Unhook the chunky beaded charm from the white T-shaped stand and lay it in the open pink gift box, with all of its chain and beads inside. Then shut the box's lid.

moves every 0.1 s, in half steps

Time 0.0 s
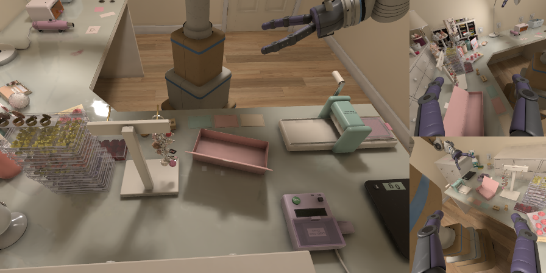C551 R428544454564553445425528440126t500426646i500574647e364526541 L534565372409540512519512597126t500575646i500426647e599490406

R500498503 L500496503t500499500i500501500
L498498503498502499500t500488500i500512500
R499498504 L493500500494504498500i500512500
L485500497489508495500t500489500i500511500
L479502492483514490500t500493500i500511500
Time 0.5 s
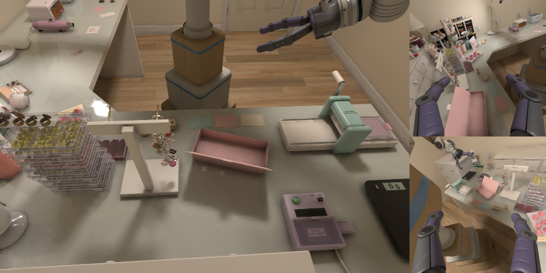C551 R428544454564553445425528440126t500426646i500574647e364526541 L532565372410542514522516596108t500563646i500438647e598490405

L474504489478518489500t500494500i500511500
L468504487475520487500t500495500i500511500
L468504487473522486500t500494500i500511500
L468504487473522486500t500493500i500511500
L468506487473522486500t500492500i500511500
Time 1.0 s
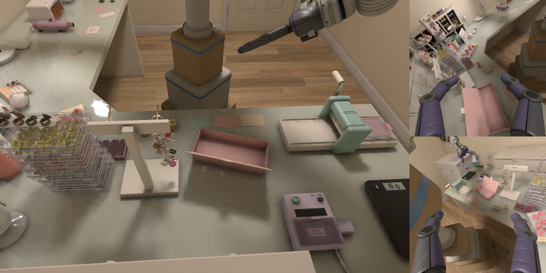C551 R428544454564553445425528440126t500426646i500574647e364526541 L524568367420556519543533584082t500553646i500454647e592486399

L468506487473522486500t500492500i500511500
L468504487475520487500t500492500i500505500
L468504487472520487500t500492500i500505500
L468504487472520487500t500492500i500503500
L468504487473520486500t500495500i500501500
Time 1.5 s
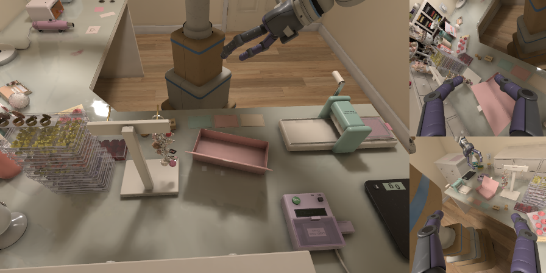C551 R428544454564553445425528440126t500426646i500574647e364526541 L515571362433572518565546561058t500539646i500464647e585483393

L468504487473522486500t500494499i500513498e454478474
L468504487473522486500i500502500e449476475
L467504488475520487500t500491499i500512498e451478479
L467504488472522487500t500499500i500495500
L468504487472522487500
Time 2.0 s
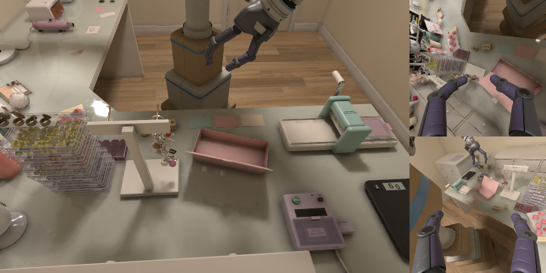C551 R428544454564553445425528440126t500426646i500574647e364526541 L506574358446583511581548533045t500532646i500471646e572477387

L468506487472520487500i500493501
L467506488475520487500
L467506488475522487500
L469506488472522487500e451492489
L469506488472522487500e458498490
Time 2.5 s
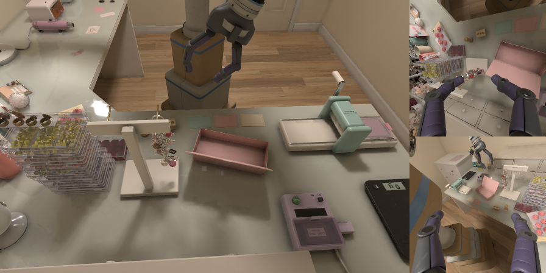C551 R428544454564553445425528440126t500426646i500574647e364526541 L497577353458591500591542504052t500534646i500466647e558473384

L469506488473520486500e459502488
L468506487473520486500e457502488
L467506488472522487500e455504490
L468506489474522489500e455506490
L469506488474522489500e455508490
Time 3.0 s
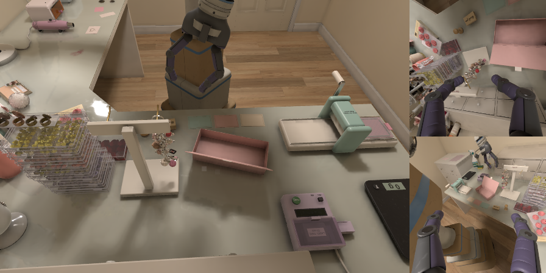C551 R428544454564553445425528440126t500426646i500574647e364526541 L488579349468593484593528476052t500534646i500466647e547473381

L468506487472522487500e453510491
L469508488473520486500e454512492
L469508488473520486500e454516492
L471506489475520487500e456516493
L473506490475520490500e464520491
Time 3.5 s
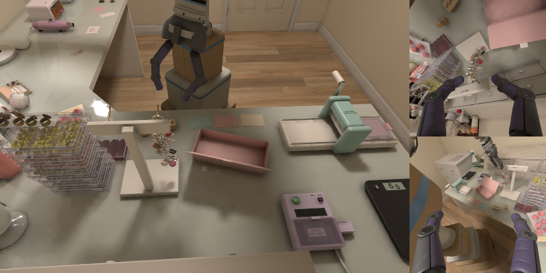C551 R428544454564553445425528440126t500426646i500574647e364526541 L480582344475591468588508453052t500534646i500466647e535477379

L479504492481516492500e477522491
L488502496487510493500e486520492
L496500499492504497500
hold
hold
hold
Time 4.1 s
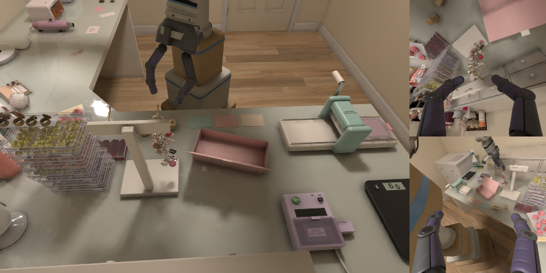C551 R428544454564553445425528440126t500426646i500574647e364526541 L477583343476589461585500447052t500534646i500466647e532480378

hold
hold
L503496502
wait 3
L502496501
R502502501
R503508502e501514496 Le502506501
R503512502e501522496 L502496504e505508504
R502516501e501526496 Le504510505
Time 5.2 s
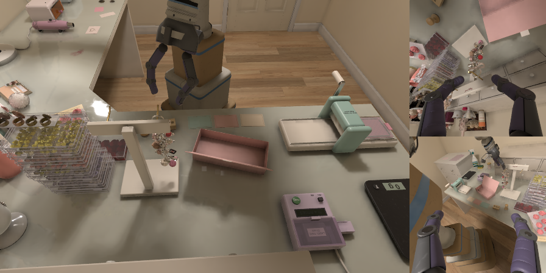C551 R428546454564553445425528440126t500426646i500574647e364528541 L478583343476589461585500447052t500534646i500466647e533481378

R502518501e501528496 Le504510505
R500524503e501532496 Le504512508
R502528504e501536496 L500494500e506514509
R503532502e501540496 Le507516510
R502534501e501542496 Le506516512
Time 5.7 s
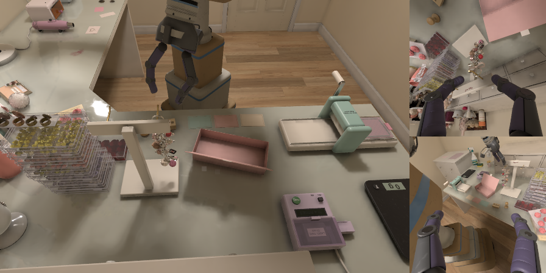C551 R428554454564553445425528440126t500426646i500574647e364537540 L477582343476589461585500447052t500534646i500466647e535484381

R502536501e501542496 Le506518512
R502540501e501544496 Le508520513
R502540501e500546497 Le508522513
R500540503e500548497 Le508522513
R500540503e500548497 Le505522514
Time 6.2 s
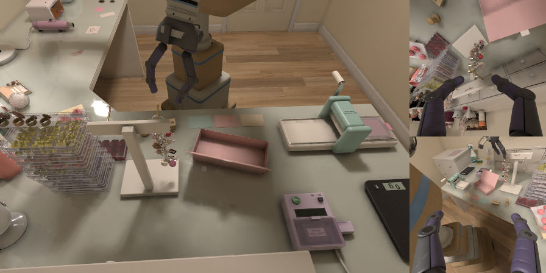C551 R428565454564553445425528440126t500426646i500574647e364549540 L477583343476589461585500447052t500534646i500466647e538489384

R502540501e500546497 Le505522514
R503542502e501546496 Le505524514
R503540502e500546497 Le506524512
R502540501e500544497 Le505526511
R502536501e499542494 Le505526511
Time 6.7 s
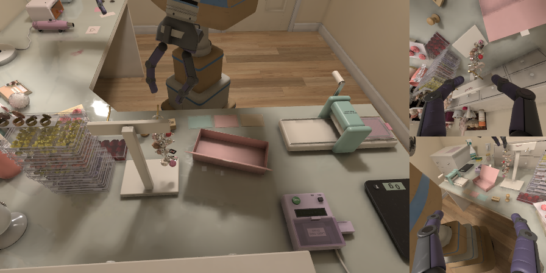C551 R428577454564553445425528440126t500426646i500574647e364562539 L477582343476589461585500447052t500534646i500466647e541495388

R502534501e499542494 L502498501e505528511
R500530503e499540494 Le503528510
R500526503e499534494 Le503524507
R503524502e499530494 Le501522506
R503520502e501526496 L502500501e499518504
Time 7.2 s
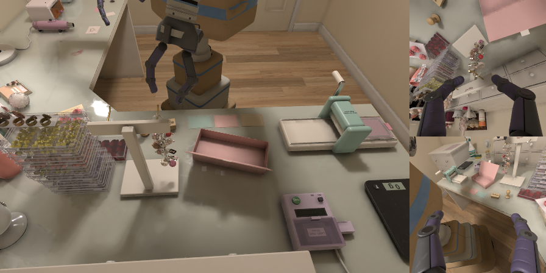C551 R428586454564553445425528440126t500426646i500574647e363572538 L477582343476589461585500447052t500534646i500466647e543502391

R502514501e500520497 Le498514503
R502510501e500516497
R502508501e501512496
hold
hold
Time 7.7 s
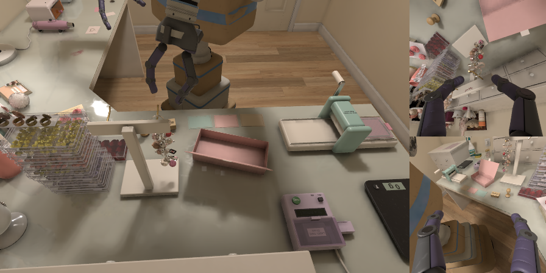C551 R428589454564553445425528440126t500426646i500574647e363575538 L477583343476589461585500448052t500534646i500466647e543504392

hold
L500506500
L497512498e494516484
L495522494e494528474
L492532487502502501500e491534469
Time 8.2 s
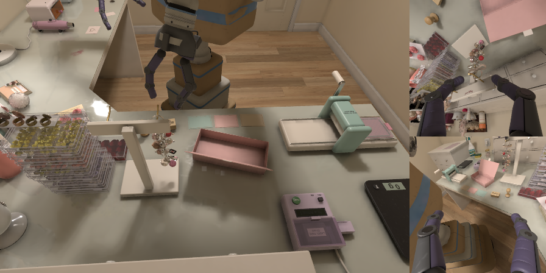C551 R428589454564553445425528440126t500426646i500574647e363575538 L476587342476589462585500447052t500534646i500466647e543507389

L491536486e488536469
L492536487e487536471
L494532488e488536472
L494528491e490534476
L494526491e491534479
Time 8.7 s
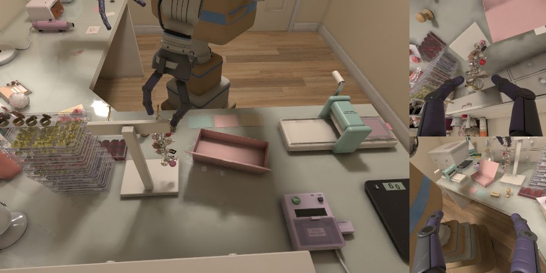C551 R428589454564553445425528440126t500426646i500574647e363575538 L474596338476589462585500447052t500534646i500466647e541516381

L495522489e489526485
L497516493e490514490
L498508499e492508494
hold
hold
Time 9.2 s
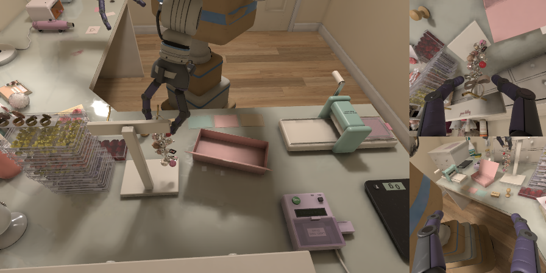C551 R428589454564553445425528440126t500426646i500574647e363575538 L473600337476589462585500447052t500534646i500466647e539520379

Lt500495500i500505500
L502498501
Li500505500
Lt500495500i500505500
Li500505500
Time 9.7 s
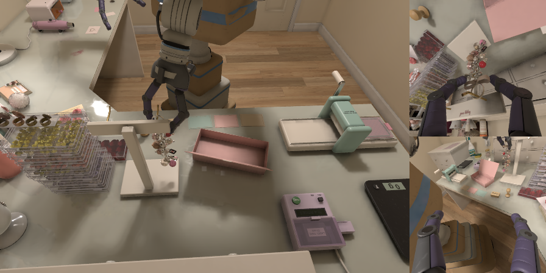C551 R428589454564553445425528440126t500426646i500574647e363575538 L473600336476589462585501447039t500528646i500472647e539520379

Lt500496500i500505500
Lt500496500i500505500
Lt500496500i500505500
Lt500496500i500505500
Lt500496500i500505500
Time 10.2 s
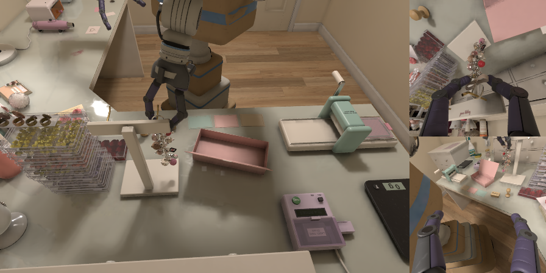C551 R428589454564553445425528440126t500426646i500574647e363575538 L473600336476589462585501447026t500522646i500479647e539520379

Lt500496500i500505500
Lt500496500i500506500
Lt500496500i500506500
Lt500496500i500506500
Lt500496501i500506500
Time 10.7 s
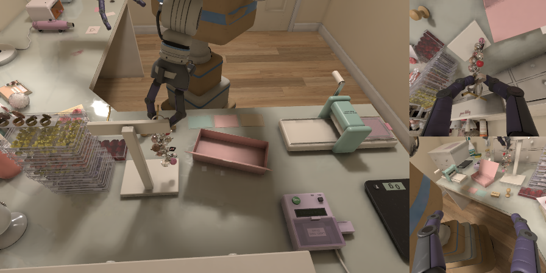C551 R428589454564553445425528440126t500426646i500574647e363575538 L473600336476589462585501447012t500516646i500487647e539520379

Lt500496500i500506499
Lt500495500i500506500
Lt500494500i500506500
Lt500499500i500501500
Lt500495497i500509495
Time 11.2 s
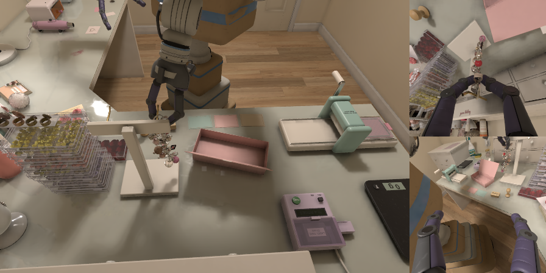C551 R428589454564553445425528440126t500426646i500574647e363575538 L473600336476589462585501447004t500512647i500491648e539520379

Lt500490494i500517490
Lt500485492i500522487
Lt500486493i500520489
L500496503
hold
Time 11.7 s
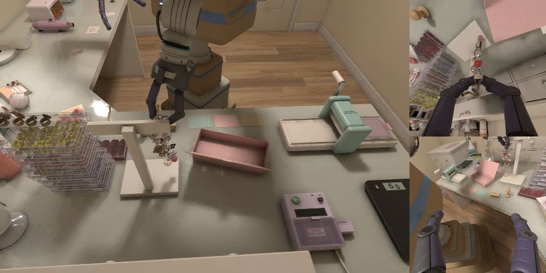C551 R428589454564553445425528440126t500426646i500574647e363575538 L473600336476589462585500447001t500511645i500493646e539520379

hold
hold
hold
hold
L502492501
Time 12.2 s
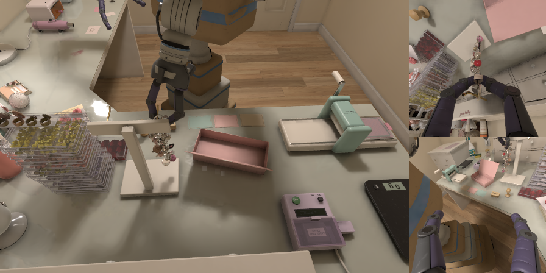C551 R428589454564553445425528440126t500426646i500574647e363575538 L473600336476589462585501447001t500511645i500493646e539520379

L502488501
L501484506
L501484508
L501488516
L500492524
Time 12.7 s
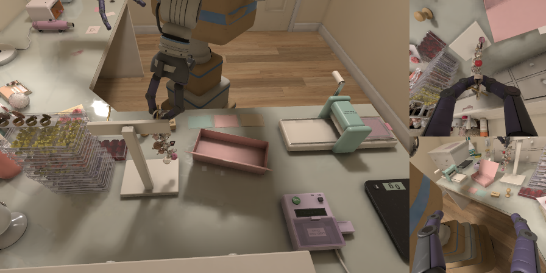C551 R428589454564553445425528440126t500426646i500574647e363575538 L473597339476589462584501447001t500511645i500493646e540518380

L500492534
L498492543
L499492546
L498492543500498500500
L504494535500494500500
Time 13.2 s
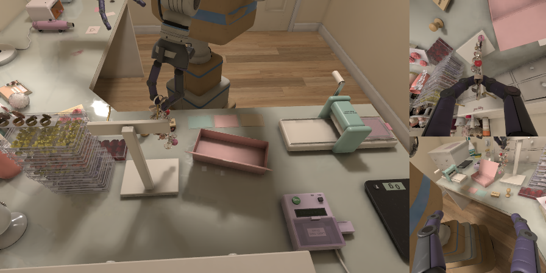C551 R428589454564553445425528440126t500426646i500574647e363575538 L472596349476589462585500448001t500511645i500493646e540515382

L512498528502488501500e497502498
L521500522503478502500e498506496
L530502517505470504500
L539504518505466504500
L551508522505464504500
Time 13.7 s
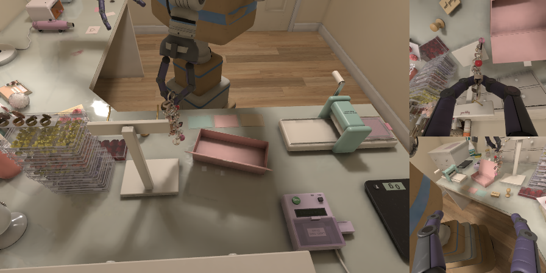C551 R428589454564553445425528440126t500426646i500574647e363575538 L478597354482590460594504467001t500511645i500493646e541515382

L560510523503466502500
L564510524503470502500
L557508524503480502500
L554508521503488500500
L543506516
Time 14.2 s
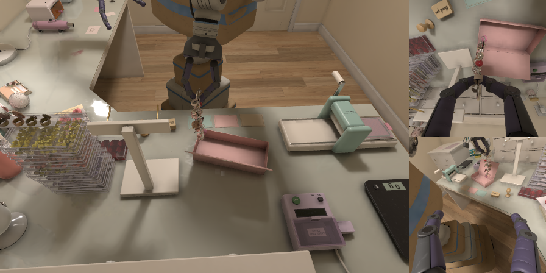C551 R428589454564553445425528440126t500426646i500574647e363575538 L495600360490590459599507490001t500511645i500493646e550515383

L532504513
L523502509
L514500508
L506498505
hold
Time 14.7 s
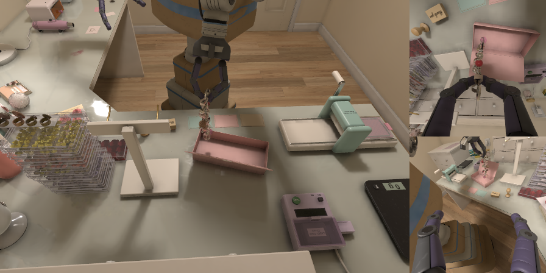C551 R428589454564553445425528440126t500426646i500574647e363575538 L500601361490591459599506490001t500511645i500493646e554517383

hold
hold
hold
hold
hold
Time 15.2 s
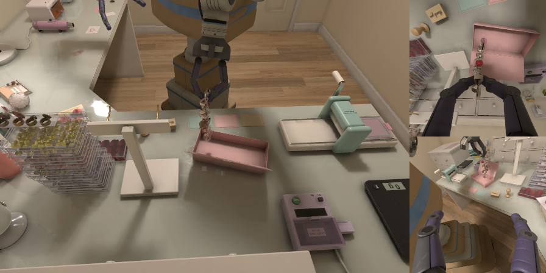C551 R428589454564553445425528440126t500426646i500574647e363575538 L500601361490591459599506490001t500511645i500493646e554517383

L500502503
L500510503
L502524504
L503534502
L506540502499502502500
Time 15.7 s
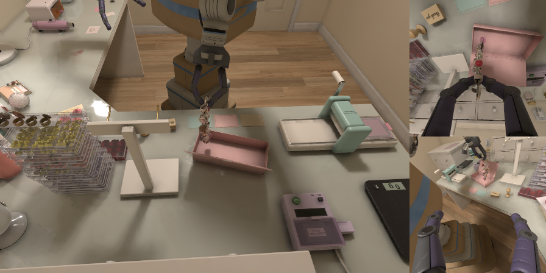C551 R428589454564553445425528440126t500426646i500574647e363575538 L500608362490591459599506490001t500511645i500493646e552519381

L509546501500502503500
L516546499502500504500
L525542496503500507500
L534538495504502508500
L539538494506502509500
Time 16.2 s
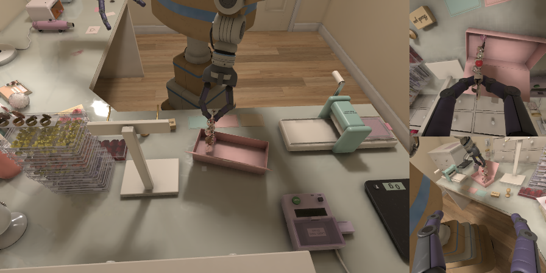C551 R428589454564553445425528440126t500426646i500574647e363575538 L504619361486591461599511489001t500510645i500493646e560529378

L541540490505500511500
L541540490503500510500
L540538492503500510500
L540538492505500511500
L540540492506500509500
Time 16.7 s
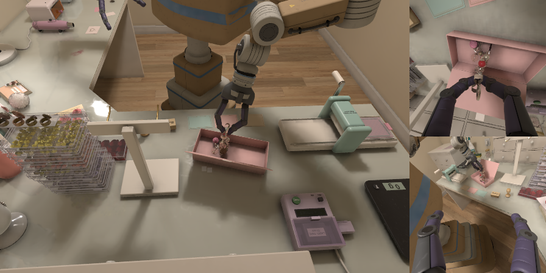C551 R428589454564553445425528440126t500426646i500574647e363575538 L516632358476591466597522490001t500510645i500493646e582549384

L543542492504500508500
L543540492503500510500
L540538492503500510500
L537536492504502508500e529554548
L534532495503502507500t500489495i500517492
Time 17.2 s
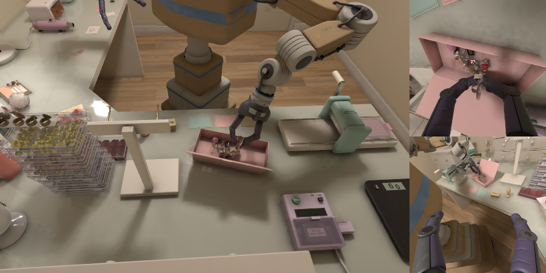C551 R428589454564553445425528440126t500426646i500574647e363575538 L526643355469590471595530490001t500510645i500493646e596571398

L531524495502500504500t500493498i500510496
L527514497500498503500
L518506498
L512502501500500500500t500494497i500509496
L504498501
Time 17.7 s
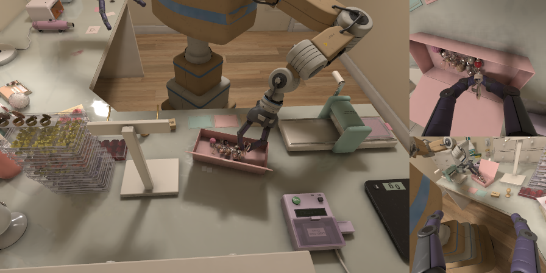C551 R428589454564553445425528440126t500426646i500574647e363575538 L532647354466590472594532490002t500511646i500493646e598576405

hold
hold
hold
hold
hold
L498494503
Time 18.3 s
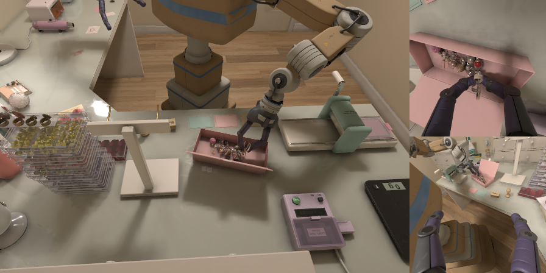C551 R428589454564553445425528440126t500426646i500574647e363575538 L532647354466590472594532490002t500511645i500493646e598576405

hold
hold
hold
Lt500497499i500505498
Lt500501500i500501500
Lt500502500i500498500
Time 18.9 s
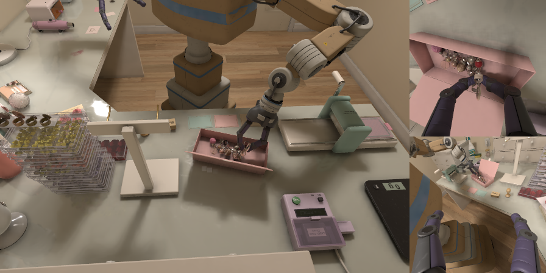C551 R428589454564553445425528440126t500426646i500574647e363575538 L531647354466590472594532490003t500512646i500492646e598576405

Lt500504500i500496500
Lt500509500i500488500
Lt500509500i500488500
Lt500504500i500492500
hold
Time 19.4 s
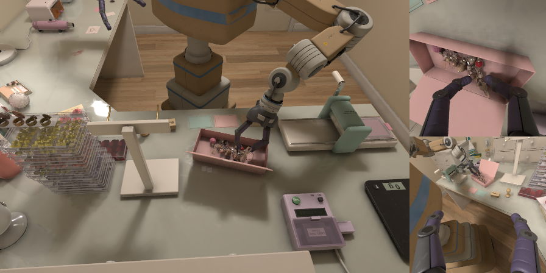C551 R428589454564553445425528440126t500426646i500574647e363575538 L531647354466590472594532490024t500522646i500481646e598576405

L502498501
L503498502
L503496502
L503494502
L510490500
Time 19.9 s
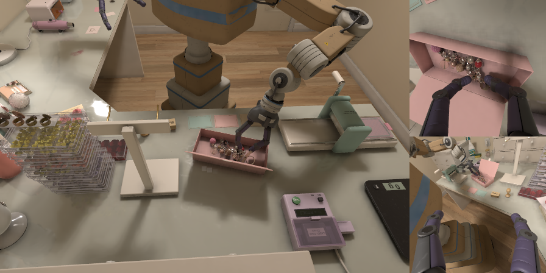C551 R428589454564553445425528440126t500426646i500574647e363575538 L532647354466590472594532490023t500520646i500480646e599576405

L520482497
L525476496
L528474495
L524466498498502499500t500512500i500488500
L513454499498506496500t500514500i500486500
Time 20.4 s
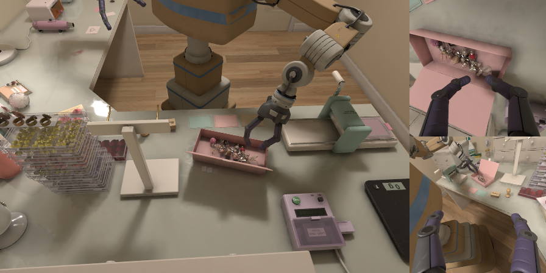C551 R428589454564553445425528440126t500426646i500574647e363575538 L539640352466590471594532489034t500526646i500476647e600577409

L503440500496514492500
L497430498494524488500
L492434494492530484500i500497500e490454463
L487446491491532481500
L484464488491532481500
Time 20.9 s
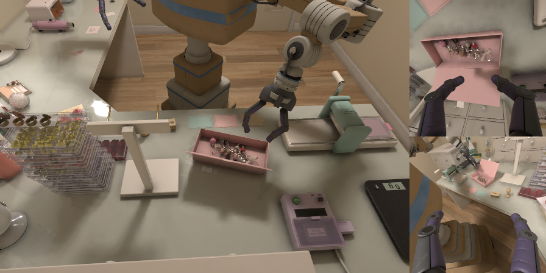C551 R428589454564553445425528440126t500426646i500574647e363575538 L537624350471592473592518464051t500534646i500466647e598568401

L482482484490532483500
L481494482490532483500
L481498482490532483500
L481496482490532483500
L481496482490532483500
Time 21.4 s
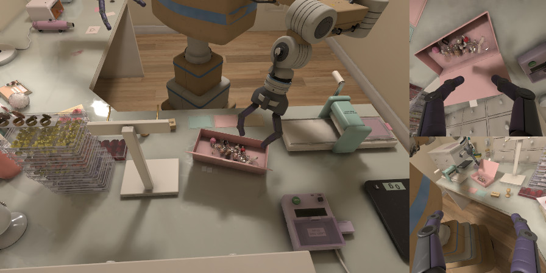C551 R428589454564553445425528440126t500426646i500574647e363575538 L532624344478594472578500437051t500534646i500466647e592560392

L481496482490532483500
L481496482490532483500
L481496482490532483500
L480496483490532483500
L481496482490532483500e466466478
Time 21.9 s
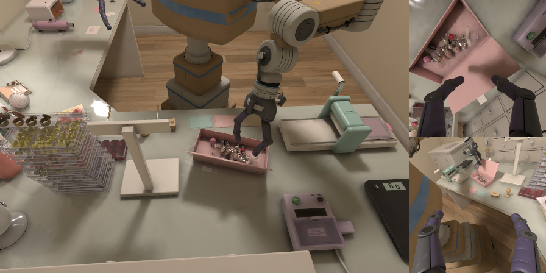C551 R428589454564553445425528440126t500426646i500574647e363575538 L527624339484594470557484419051t500534646i500466647e584552385

L481496482490532483500e464458479
L483494483490532483500
L482496484490532483500
L483498486490532483500
L487496488489532485500
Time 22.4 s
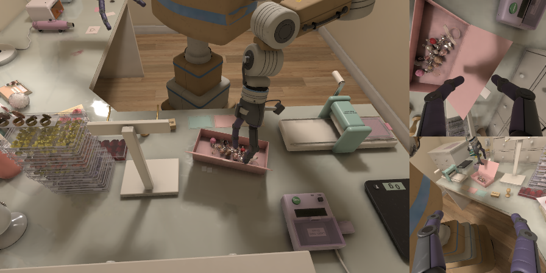C551 R428589454564553445425528440126t500426646i500574647e363575538 L523624333490593466526469408051t500534646i500466647e576544380

L490496493491528486500
L495496496493518490500
L496496499495510494500
hold
L500496503500502500500
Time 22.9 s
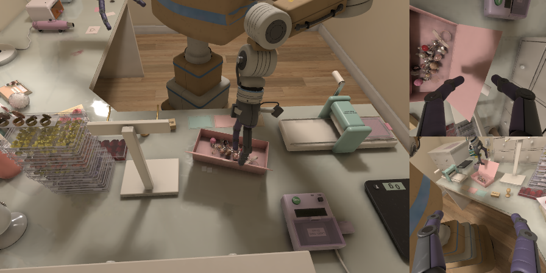C551 R428589454564553445425528440126t500426646i500574647e363575538 L521624332492592462508463408051t500534646i500466647e573542379

hold
hold
L500504500
L498514499
L497530498
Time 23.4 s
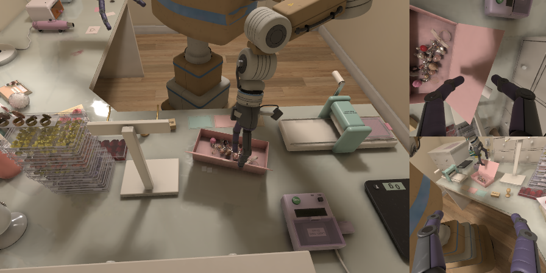C551 R428589454564553445425528440126t500426646i500574647e363575538 L521626331492592462508463407051t500534646i500466647e573542379

L498536499498500499500
L501514513496500499500e492496497
L504484532494500501500e511490508
L505466555496500502500e528496515
L505462575496500502500
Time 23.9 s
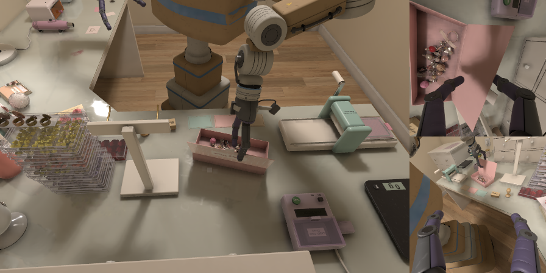C551 R428589454564553445425528440126t500426646i500574647e363575538 L521627337492591460508460409052t500534646i500466647e575542380

L508476585494500501500
L511496587494500501500
L515524582494500501500e502500501
L517546572
L515556555497500500500
